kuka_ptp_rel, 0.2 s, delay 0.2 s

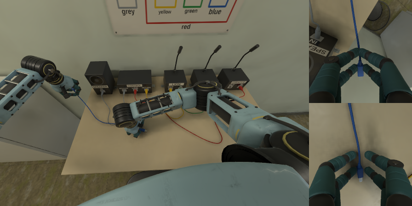R joints 63 15 -92 106 53 -97 129, 370 -4 20, 17 -13 -98, 77 -59 22, 14, tips 19 -15 131, 19 15 131, -19 16 131, -19 -15 131. L joints 69 41 -67 75 -118 78 136, 634 278 112, 32 3 -95, -26 96 -6, 0, tips 18 2 130, 19 -7 131, -19 -11 130, -19 11 131. Torso joints 651. Base. Head -17 55. Camera 123 -20 580, 54 -17 -82, -29 -96 0

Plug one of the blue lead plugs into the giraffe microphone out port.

R: PTP_REL {A1 -0.86, A2 1.70, A3 1.86, A4 -0.61, A5 2.69, A6 2.04, A7 -2.75}
R: GRIP(14.9)
